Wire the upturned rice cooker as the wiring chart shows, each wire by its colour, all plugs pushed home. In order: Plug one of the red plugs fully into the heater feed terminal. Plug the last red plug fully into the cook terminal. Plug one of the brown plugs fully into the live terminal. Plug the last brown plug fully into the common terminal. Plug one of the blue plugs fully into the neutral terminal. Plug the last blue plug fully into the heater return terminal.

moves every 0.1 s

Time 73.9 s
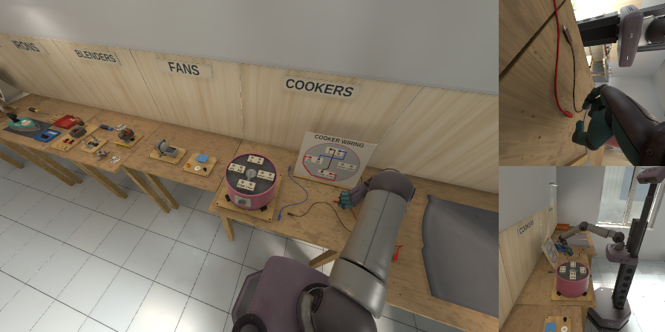C551 R615690345442574535444495418014t517527607i518567608m507544574r490540566l478540559e601601308

R501514499500487500500
R501516499500487500500
R501515499500491500500
R500513499t501505500i501495500
R500509499500498500500
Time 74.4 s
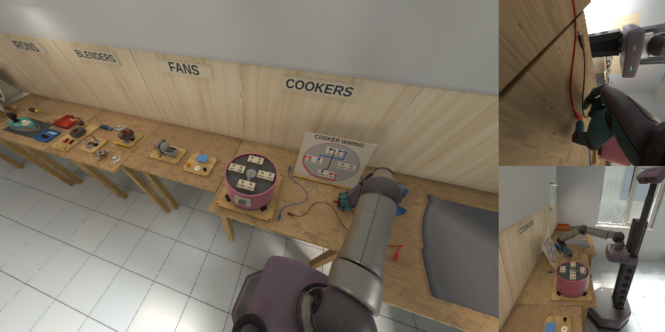C551 R615696345438574526456495410013t517527607i518566608m507544574r490540566l478540559e600610310

R500506499i500495500
Ri500495500
Rt500501500i500495500
Rt500502500i500495500
R499501499t501503500i501495500
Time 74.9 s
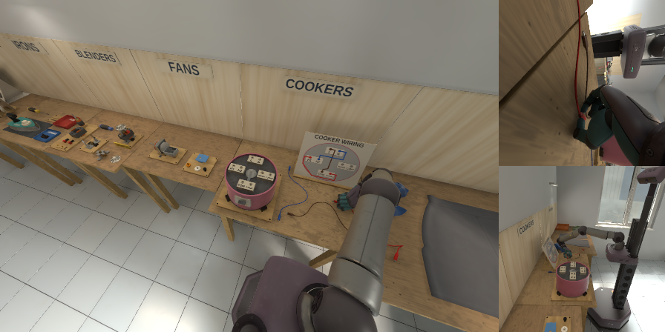C551 R615698345438574525457495410004t517532606i518558608m507544574r490540566l478540559e601612310

Rt501504500i501495500
Rt500499500i500499499
Rt501504498i501495497m500500499r500500499
Rt501509495i502490494m500500497r500500497l501500498
Rt502513493i503487492
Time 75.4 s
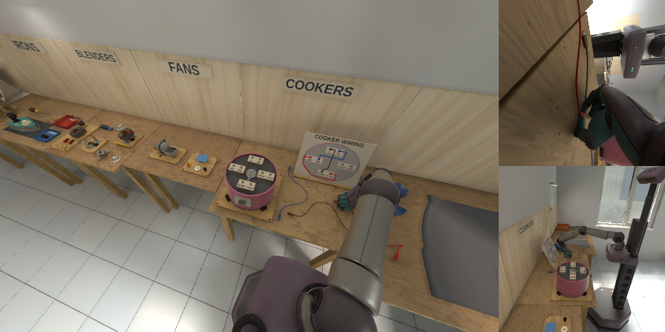C551 R615698345438574525457495410001t517534606i519557608m507544573r490540565l478540559e601612310

Rm500500497r500500497l501500497
Rt502513494i503486492m500500497r500500497
Rm500500497l501500498
R499498499500501499500m500500497r500500497l500500498
R499492499499501499500m500500497l500500498
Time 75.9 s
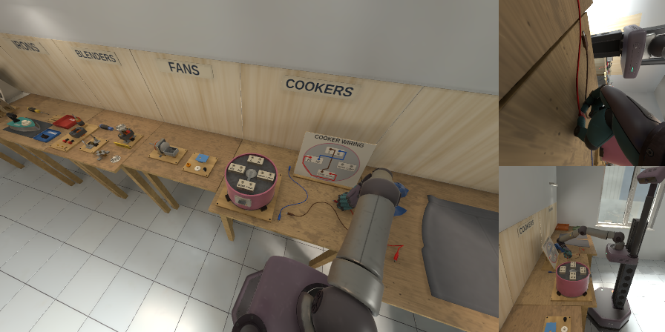C551 R615698345438574525457495410000t518535606i518557608m507544568r490540561l479540555e601611310

R495483500498503498500
R489474502497505497500t500509495i502490494m500500497r500501497l500501498
R479467505496508496500t500505497i502493496m500500497l500501498
R468464508494510494500l500501498
R460463510492512493500m500501498r499501499e469447504
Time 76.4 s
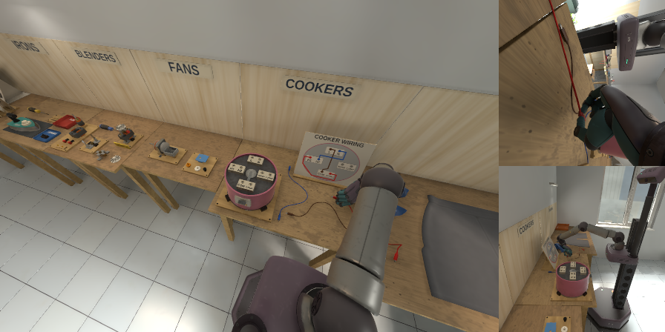C551 R610688347444578527449493414001t518534606i519556608m507544564r490541557l478541552e595598312

R455463511491514493500l500501499
R453464511490516493500
R453466511489517493500i500493496r500502499
R454467511489518494500
R455468511489519494500
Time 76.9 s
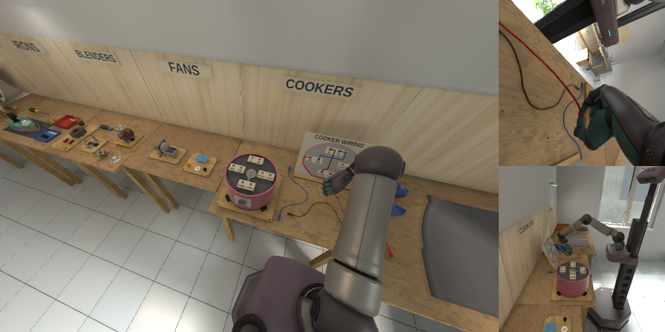C552 R591678353458587525431488428001t518534606i519556608m507545563r490543556l478542551e580581313

R457469511488519495500
R459471511488519496500
R460472510488519497500
R462472510488520497500
R462472509487520498500
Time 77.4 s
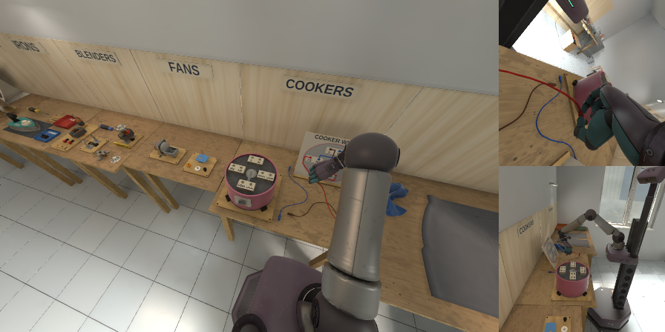C552 R574666357471594519414483452001t518534606i518556608m507545563r490543556l478542551e567569310

R463473509487520498500
R464475509487520499500
R464475509487519500500
R465476508486519501500
R465476508486519501500
